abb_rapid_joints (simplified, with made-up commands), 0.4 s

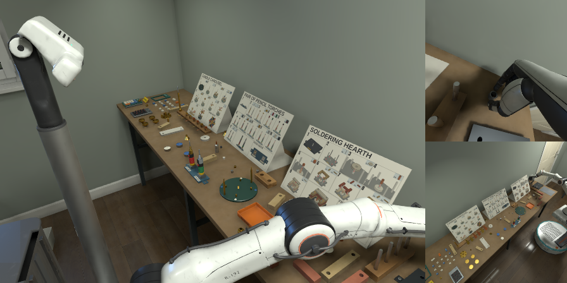R joints 9 60 47 10 45 -36, 916 -58 29, 1 12 -99, 100 7 1, 18, tips 21 39 176, 21 95 178, 9 61 105, -14 57 94, -31 55 85. Torso joints 457. Base. Camera 91 -438 827, 24 85 -48, 95 -31 -7
MoveAbsJ [9.4,60.3,46.7,10.3,45.0,-35.7], v10, fine, tool0;
g_MoveTo 18.3;
Set_thumb [20.8,38.6,176.5];
Set_index [21.3,94.8,178.4];
Set_middle [9.3,61.4,104.9];
Set_ring [-14.1,56.7,93.6];
Set_little [-30.6,55.2,84.7];
Set_torso [457.1];
Set_base [0.0,0.0,0.0];

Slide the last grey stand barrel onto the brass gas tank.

g_MoveTo 8.7;
Set_thumb [20.9,44.8,176.5];
Set_index [21.9,84.8,177.6];
Set_middle [8.9,61.4,104.7];
Set_ring [-14.2,56.3,92.8];
Set_little [-30.2,55.2,84.8];
Set_base [0.0,0.3,0.0];
